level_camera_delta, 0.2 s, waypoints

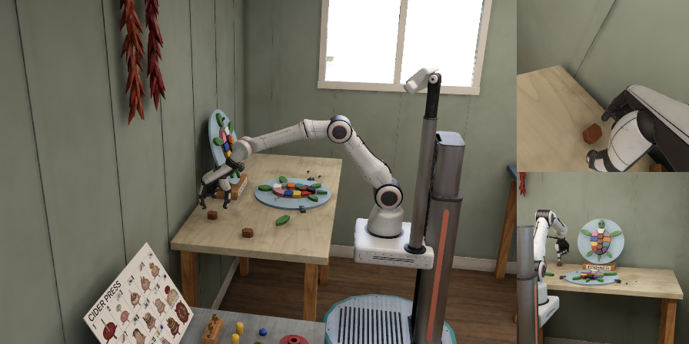R -189 968 2184, 0 100 0, -100 0 -5, 46, tips 21 20 177, 22 113 178, 9 62 105, -14 57 93, -31 55 84. Base. Camera 1032, 0 35 94, 100 -1 0

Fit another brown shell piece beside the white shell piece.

R494506498500500500493t500505500i500495500m500499500r500500500l500500500 B500500500
